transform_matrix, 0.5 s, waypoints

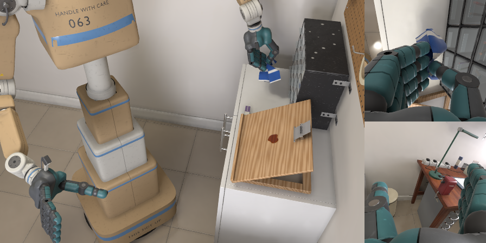R 543 -292 973, 91 40 -9, 40 -87 29, 156, tips 0 -96 181, 43 93 184, 14 93 184, -14 93 184, -43 93 184. L 266 691 973, 17 30 -94, 64 69 34, 0, tips 0 20 178, 43 -2 183, 14 -2 183, -14 -2 183, -43 -2 183. Camera 1192 -310 1920, -60 36 -71, 53 85 -1
right matrix: -0.041 0.402 0.915 0.543 0.300 -0.868 0.395 -0.292 0.953 0.291 -0.085 0.973; gripper: 0.156; thumb: 0.000 -0.096 0.181; index: 0.043 0.093 0.184; middle: 0.014 0.093 0.184; ring: -0.014 0.093 0.184; little: -0.043 0.093 0.184
left matrix: -0.754 0.636 0.166 0.266 0.653 0.694 0.304 0.691 0.078 0.337 -0.938 0.973; gripper: 0.000; thumb: 0.000 0.020 0.178; index: 0.043 -0.002 0.183; middle: 0.014 -0.002 0.183; ring: -0.014 -0.002 0.183; little: -0.043 -0.002 0.183

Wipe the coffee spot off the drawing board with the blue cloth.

right matrix: -0.042 0.402 0.915 0.543 0.299 -0.869 0.395 -0.292 0.953 0.290 -0.084 0.973
left matrix: -0.745 0.634 0.208 0.325 0.664 0.676 0.319 0.591 0.061 0.376 -0.925 0.979; thumb: 0.000 -0.002 0.168; index: 0.043 0.008 0.178; middle: 0.014 0.008 0.178; ring: -0.014 0.008 0.178; little: -0.043 0.006 0.178
